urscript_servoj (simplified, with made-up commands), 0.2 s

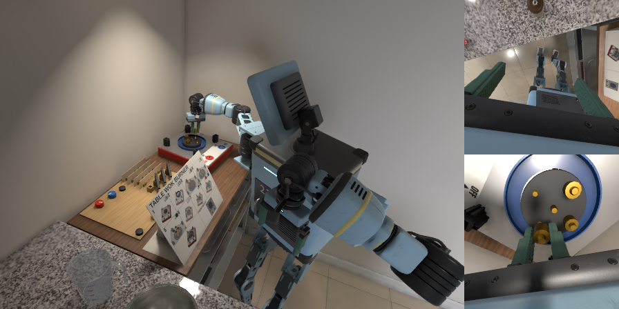R joints 103 130 -91 63 -92 90 -141, -82 -821 1031, 1 0 -100, 96 -28 1, 24. L joints 134 41 -84 112 125 -105 78, 326 166 1288, 0 0 -100, 0 -100 0, 110. Torso joints 506. Base. Camera 762 402 1825, -59 -60 -54, -76 65 10
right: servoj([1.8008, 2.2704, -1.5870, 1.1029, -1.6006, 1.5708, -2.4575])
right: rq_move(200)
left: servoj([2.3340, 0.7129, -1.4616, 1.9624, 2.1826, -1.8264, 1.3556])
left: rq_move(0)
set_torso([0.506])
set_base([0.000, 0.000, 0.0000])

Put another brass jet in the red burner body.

right: servoj([1.8238, 2.2515, -1.6336, 1.0413, -1.6050, 1.5378, -2.5597])
right: rq_move(218)
left: servoj([2.3341, 0.7135, -1.4618, 1.9621, 2.1827, -1.8272, 1.3550])
set_base([0.000, 0.000, 0.0002])
